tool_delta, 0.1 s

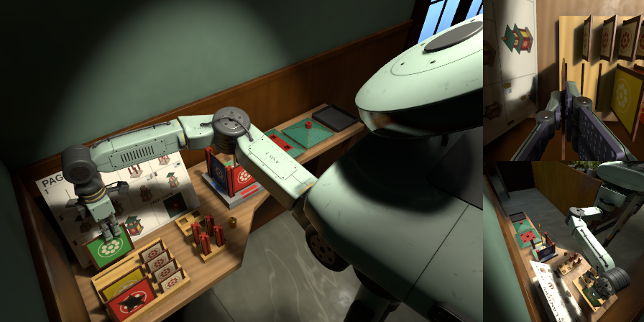R -385 717 547, 0 100 0, 63 0 -78, 3. Base. Camera 889, -2 66 75, 100 4 0

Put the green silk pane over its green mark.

R546489473500500501497 B500500500
